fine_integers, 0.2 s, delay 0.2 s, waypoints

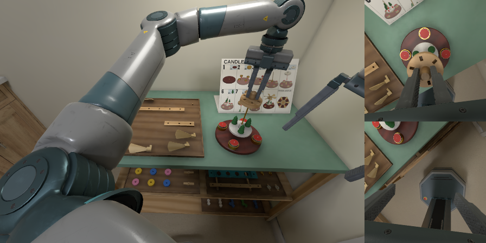R 453 -46 310, -10 25 -96, -20 -95 -22, 128. L 672 158 249, 0 0 -100, 26 -97 0, 23. Base. Head 40 43. Camera 120 53 566, 56 47 -68, 64 -77 0
45344,-4550,30996,-28832,2728,1830,12800,67217,15846,24946,-31138,-4102,-56,2312,0,0,0,6983,7489

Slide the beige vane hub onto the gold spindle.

45348,-4518,30941,-28837,2697,1859,12800,67217,15846,21746,-31141,-4112,-50,48,6,10,7,6979,7489
